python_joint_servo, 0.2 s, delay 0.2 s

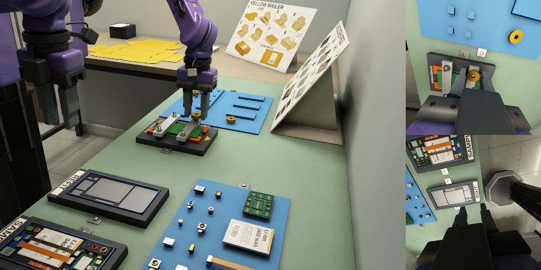R joints 146 71 42 131 74 102 -70, 380 -268 156, 0 0 -100, -100 0 0, 33. L joints 133 -8 22 89 -2 -52 136, 520 69 56, 0 0 -100, 100 1 0, 35. Torso joints 698. Base. Camera 785 -702 411, -27 85 -46, 95 32 4
right.servo_j([2.546, 1.235, 0.731, 2.284, 1.298, 1.774, -1.214])
right.gripper.move(0.033)
left.servo_j([2.315, -0.132, 0.384, 1.562, -0.035, -0.914, 2.381])
left.gripper.move(0.035)
torso.move(0.698)
base.move(0.000, 0.000, 0.000)

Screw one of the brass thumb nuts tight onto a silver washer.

right.servo_j([2.546, 1.235, 0.732, 2.283, 1.299, 1.773, -1.215])
left.servo_j([2.328, -0.170, 0.350, 1.558, 0.037, -0.906, 2.528])
left.gripper.move(0.000)
